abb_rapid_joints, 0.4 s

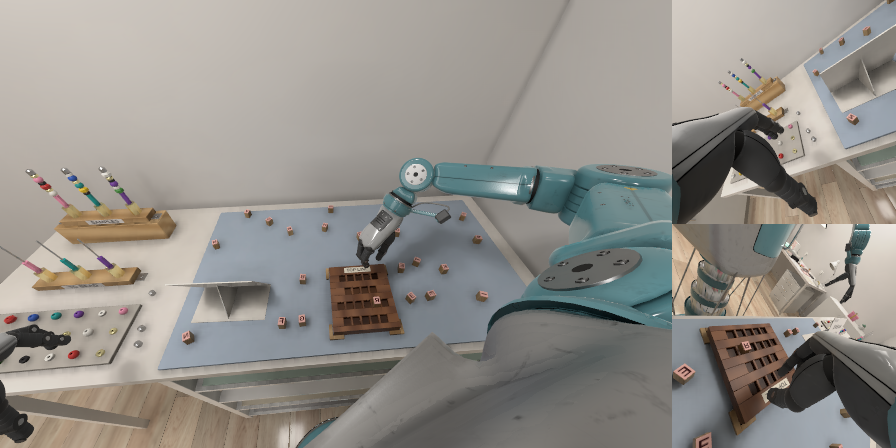R joints 34 79 -43 113 111 -64 -69, 350 -314 90, -1 1 -100, 3 100 1, 12, tips 15 28 124, 16 66 126, 6 43 74. L joints -37 122 25 135 48 -42 80, 427 256 161, 0 0 -100, -98 20 0, 96, tips 15 12 123, 21 -106 124, 4 -106 125. Torso joints 333. Base. Head -35 45. Camera 126 -47 551, 58 -41 -71, -57 -82 0
T_ROB_R: MoveAbsJ [34.5,79.2,-43.0,112.6,110.8,-64.0,-69.0], vmax, fine, tool0;
T_ROB_R: g_MoveTo 11.8;
T_ROB_R: Set_thumb [15.1,27.8,124.0];
T_ROB_R: Set_index [15.6,65.8,125.5];
T_ROB_R: Set_middle [6.2,43.3,73.9];
T_ROB_L: MoveAbsJ [-36.7,122.2,25.3,134.6,48.5,-42.4,79.9], vmax, fine, tool0;
T_ROB_L: g_MoveTo 96.0;
T_ROB_L: Set_thumb [15.1,12.0,123.1];
T_ROB_L: Set_index [21.2,-105.7,124.2];
T_ROB_L: Set_middle [4.1,-106.2,125.3];
Set_torso [333.1];
Set_base [0.0,0.0,0.0];
Set_head [-35.0,45.0];

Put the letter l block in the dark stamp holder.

T_ROB_R: MoveAbsJ [30.5,86.2,-43.7,116.0,97.4,-40.5,-31.3], vmax, fine, tool0;
T_ROB_R: g_MoveTo 12.0;
T_ROB_R: Set_thumb [14.8,28.5,124.1];
T_ROB_R: Set_index [15.5,65.6,125.5];
T_ROB_R: Set_middle [6.3,43.5,74.1];
Set_head [-34.9,45.0];
